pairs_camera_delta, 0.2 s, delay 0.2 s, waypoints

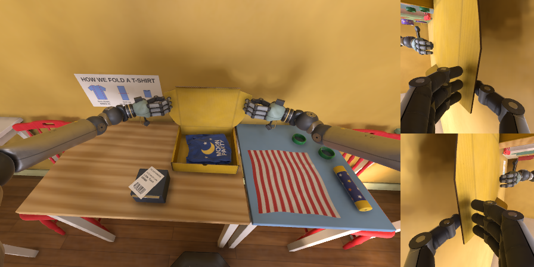R 218 -134 685, -86 -36 35, -50 62 -60, 13, tips 0 -17 145, 23 15 147, 0 14 147, -23 15 147. L -152 -147 701, 90 -31 29, -43 -65 63, 12, tips 0 16 145, 23 -16 146, 0 -14 147, -23 -16 146. Base. Head 2 46. Camera 633, 0 -69 -72

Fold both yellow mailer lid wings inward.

R: position x=+0 y=+0 z=+0 grip=-9 thumb thumb_x=+0 thumb_y=+5 thumb_z=+0 index index_x=+0 index_y=-6 index_z=+0 middle middle_x=+0 middle_y=-5 middle_z=+0 ring ring_x=+0 ring_y=-5 ring_z=+0 | L: position x=+0 y=-1 z=+1 rotation rx=+0.0 ry=-0.3 rz=-0.3 grip=-9 thumb thumb_x=+0 thumb_y=-5 thumb_z=+0 index index_x=+0 index_y=+4 index_z=+0 middle middle_x=+0 middle_y=+5 middle_z=+0 ring ring_x=+0 ring_y=+4 ring_z=+0 | base forward=+0 left=+0 turn_left=+0.0 | head pan=-0.9 tilt=+0.8
